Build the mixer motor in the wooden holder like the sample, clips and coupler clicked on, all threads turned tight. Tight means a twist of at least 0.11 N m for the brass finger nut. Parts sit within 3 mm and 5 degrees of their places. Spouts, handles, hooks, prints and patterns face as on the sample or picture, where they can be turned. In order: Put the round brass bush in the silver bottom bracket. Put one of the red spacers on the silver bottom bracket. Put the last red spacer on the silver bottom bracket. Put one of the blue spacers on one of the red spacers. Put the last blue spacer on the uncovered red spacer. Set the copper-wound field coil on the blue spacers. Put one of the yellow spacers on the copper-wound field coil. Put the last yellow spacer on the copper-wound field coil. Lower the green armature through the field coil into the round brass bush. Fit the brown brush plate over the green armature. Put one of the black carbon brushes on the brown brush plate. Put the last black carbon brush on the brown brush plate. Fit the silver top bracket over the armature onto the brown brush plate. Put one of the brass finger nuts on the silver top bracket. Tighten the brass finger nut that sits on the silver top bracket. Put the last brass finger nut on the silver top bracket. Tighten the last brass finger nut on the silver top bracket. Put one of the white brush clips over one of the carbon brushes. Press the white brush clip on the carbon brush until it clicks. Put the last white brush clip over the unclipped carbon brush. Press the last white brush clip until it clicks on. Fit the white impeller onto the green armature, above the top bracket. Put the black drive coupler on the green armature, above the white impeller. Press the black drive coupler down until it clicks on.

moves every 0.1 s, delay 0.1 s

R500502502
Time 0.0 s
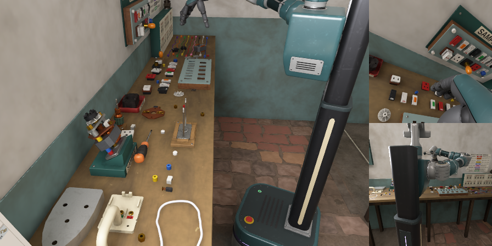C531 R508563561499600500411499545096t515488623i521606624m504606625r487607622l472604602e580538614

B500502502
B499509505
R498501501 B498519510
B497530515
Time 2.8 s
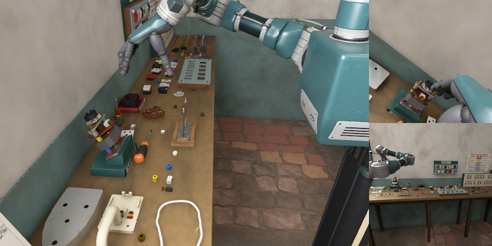C531 R474563417499600500401500510096t515488623i521606624m504606625r487607622l472604602e522538491

hold
hold
hold
R501500498e500499501
Re500497502
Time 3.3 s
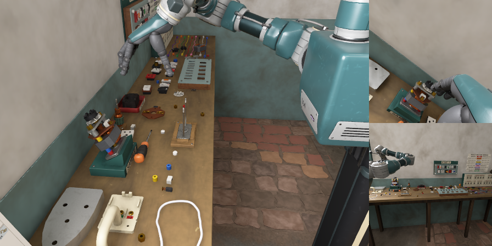C531 R474563417499600500401499510096t515488623i521606624m504606625r487607622l472604602e522537490

R501501499e500496503
Re500494503
Re500492503
Re500492503
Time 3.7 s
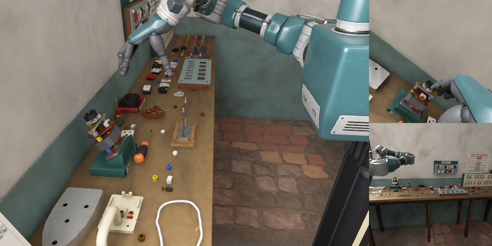C531 R474563417500600500401500510096t515488623i521606624m504606625r487607622l472604602e522535491

Re500492503
Re500492503
R502499498e500492503
Re500492502
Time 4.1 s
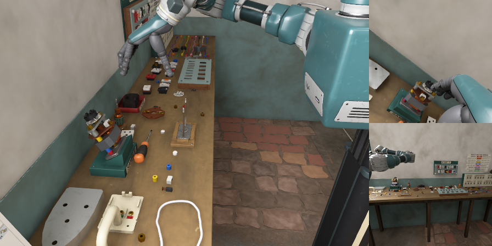C531 R474563417500600500401500510096t515488623i521606624m504606625r487607622l472604602e522531492

Re500494502
hold
R501499499e501498502
hold
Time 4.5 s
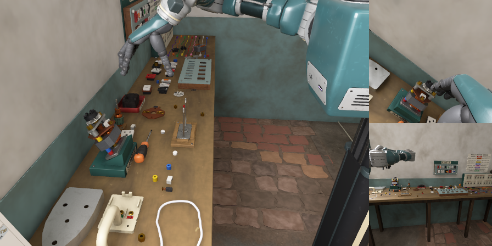C531 R474563417499600500401499510096t515488623i521606624m504606625r487607622l472604602e521528493

hold
hold
Rm500499500
Ri498500500m500485500r500492501l500499501
Ri496500500m500453485r500462496l502480507
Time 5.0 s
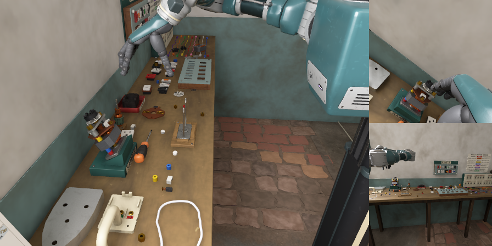C531 R474563417499600500401499510096t515488623i521606624m504606625r487607622l472604602e522528493

Ri495500500m501445465r502438471l505448498
Rm502460454r502448450l507438471
Ri498500500m502483465r503475452l505460452
hold
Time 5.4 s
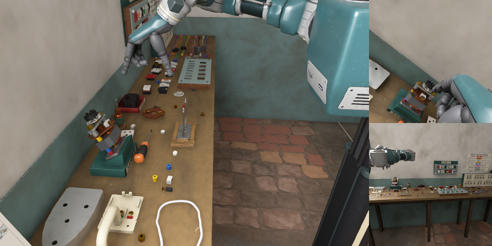C531 R474563417499600500401499510074t515488623i516604624m505548591r489544593l477551599e522528493

Rl500501483
hold
R501501501500502500500t500505501i500495501r500500499l500500498
R503505506499504500500t500511501i500489501
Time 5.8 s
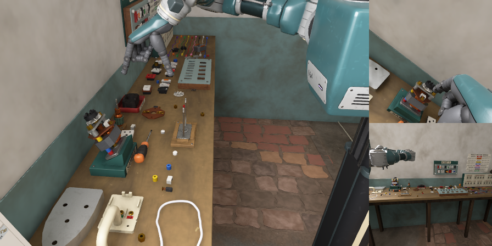C531 R474563417499600500401499510072t515488623i515605624m506543575r490540567l478539561e522528493

R505510513497508501500t500512501i500488501
R506515521496513501500t500513500i500488500
R507518527496517501500t500512500i500487500
R508520529495518502500t500513500i500487500
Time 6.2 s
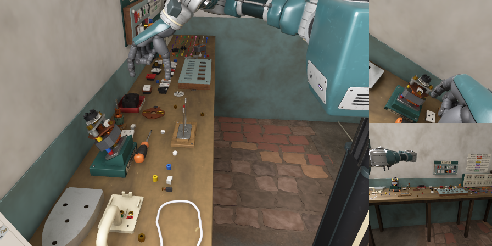C531 R476567422498600496403499522051t515501624i515591625m506543575r490540566l478539560e525531497

R508521528495518503500t500513500i500487500
R509521528496518503500t500511500i500488500
R508521528496518502500t500509500i500490500
R508521528496518503500t500508500i500496500
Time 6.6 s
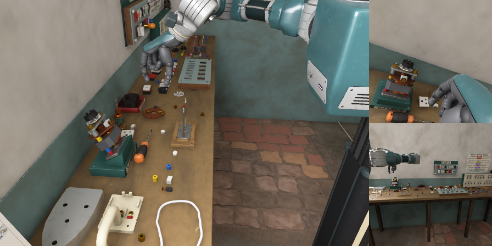C531 R479576435493599490412499548027t515517624i515574625m506543575r490540566l478539560e532537505

R509521529496518503500t500498500
R509520529496518504500t501512497i501485496m500501498r500501498l501501499
R509520528497518504500t500501500i500498500m500501500r500501500l501500500
R510521527497518504500t501509499i501493499m500500499r500500499l500500499
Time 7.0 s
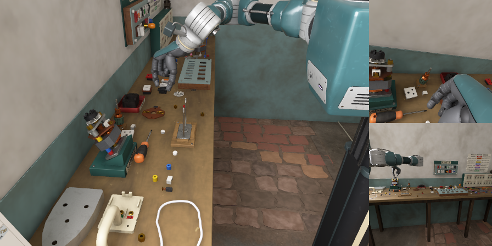C531 R482585448485598486428499570017t515523624i516567625m506543574r490540566l478539560e541542512

R511521527497518504500t502522493i503482493m500500498r500500498l500500498
R514521527497518505500t499498501i499504501m500500501r500500501l500500501
R518521527498518505500r500500501l500500501
R522521526498518505500
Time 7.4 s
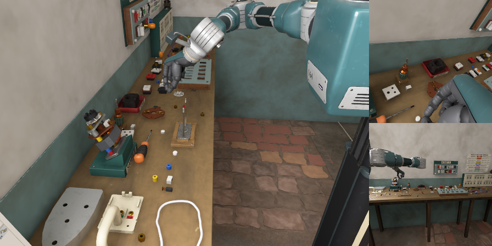C531 R486595460475596486450499586000t516539621i517554621m506544573r490540565l479539558e550547517

R525520525498519505500t500495501
R527521525499519505500
R528521525499518505500
R528521525499518505500
